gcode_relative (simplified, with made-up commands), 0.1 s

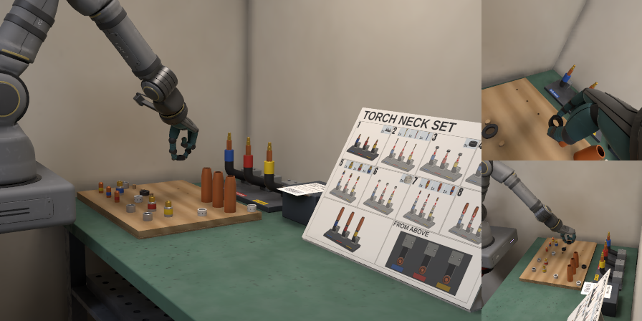R 496 115 129, -6 25 -97, 97 22 0, 11, tips 13 22 105, 13 55 105, 5 37 56. Base. Camera -169 -1265 396, 51 84 -18, 86 -52 1

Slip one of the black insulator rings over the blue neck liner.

G91 G1 X18.6 Y8.1 Z12.0 A-0.1 B0.0 C-0.5 S0.0
